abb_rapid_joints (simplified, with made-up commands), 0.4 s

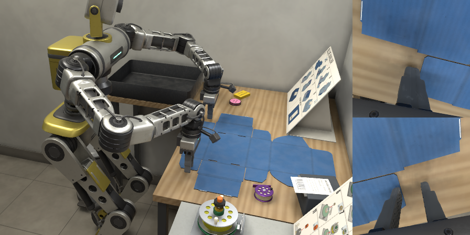R joints 72 43 -83 102 74 -91 60, 434 -189 26, 0 -7 -100, -2 -100 7, 30. L joints 73 43 -85 101 74 -89 57, 443 194 26, 0 7 -100, -2 -100 -7, 0. Torso joints 331. Base. Camera 625 -1218 775, -20 86 -47, 97 24 3
T_ROB_R: MoveAbsJ [71.8,43.0,-83.4,102.5,73.8,-90.8,60.4], v10, fine, tool0;
T_ROB_R: g_MoveTo 30.1;
T_ROB_L: MoveAbsJ [73.3,43.1,-85.1,100.8,74.5,-89.1,56.5], v10, fine, tool0;
T_ROB_L: g_MoveTo 0.0;
Set_torso [330.6];
Set_base [0.0,0.0,0.0];

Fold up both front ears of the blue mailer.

T_ROB_R: MoveAbsJ [70.4,41.5,-84.1,101.4,72.5,-89.7,61.1], v40, fine, tool0;
T_ROB_R: g_MoveTo 0.6;
T_ROB_L: MoveAbsJ [72.0,41.6,-85.7,99.9,73.1,-87.9,57.3], v40, fine, tool0;
Set_base [-0.1,0.0,0.0];
